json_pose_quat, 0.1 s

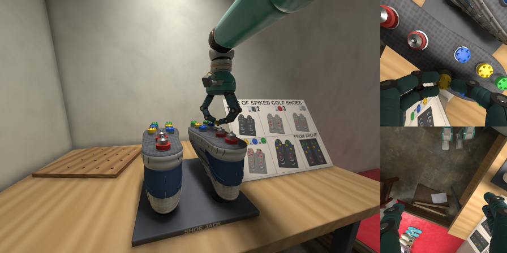R 413 -151 346, 0 0 -100, 1 100 0, 126, tips 0 -75 146, 12 74 147, -12 74 147. L 503 282 190, -1 0 -100, -5 100 0, 15, tips 0 18 130, 12 -14 131, -12 -13 130. Base. Head 46 11. Camera 171 67 256, 68 70 -19, 72 -70 0
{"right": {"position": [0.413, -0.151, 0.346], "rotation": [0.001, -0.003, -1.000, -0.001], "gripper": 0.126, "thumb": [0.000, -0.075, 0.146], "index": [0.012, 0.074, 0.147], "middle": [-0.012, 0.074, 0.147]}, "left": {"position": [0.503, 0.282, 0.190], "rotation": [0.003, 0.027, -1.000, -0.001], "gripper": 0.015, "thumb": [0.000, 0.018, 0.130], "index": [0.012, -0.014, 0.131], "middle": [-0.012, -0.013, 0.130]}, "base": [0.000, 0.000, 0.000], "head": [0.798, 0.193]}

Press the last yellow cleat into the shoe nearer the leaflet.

{"right": {"position": [0.412, -0.151, 0.347]}, "left": {"position": [0.503, 0.282, 0.183], "rotation": [0.002, 0.026, -1.000, -0.001], "gripper": 0.000, "thumb": [0.000, 0.016, 0.129], "index": [0.012, -0.012, 0.130], "middle": [-0.012, -0.010, 0.128]}}
